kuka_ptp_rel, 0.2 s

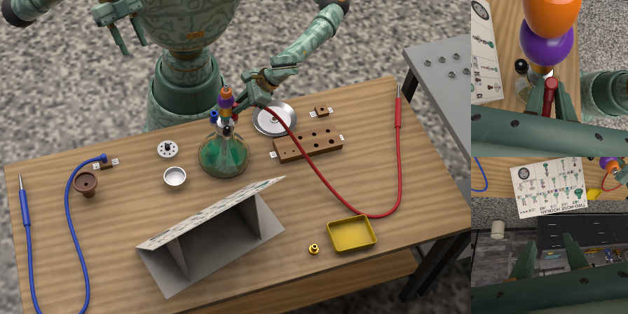R joints 104 57 -53 117 128 -120 -99, 465 -240 591, 61 21 -76, -33 94 -1, 43. L joints 72 34 -77 93 119 -74 152, 468 38 251, -10 -61 -79, -99 16 0, 17. Torso joints 368. Base. Camera 1537 -360 1719, -51 19 -84, 31 95 3

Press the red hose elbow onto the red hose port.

R: PTP_REL {A1 0.07, A2 0.11, A3 0.01, A4 0.21, A5 0.10, A6 0.00, A7 0.13}
L: PTP_REL {A1 0.66, A2 0.26, A3 0.04, A4 0.69, A5 0.40, A6 -0.34, A7 0.78}
L: GRIP(0.1)
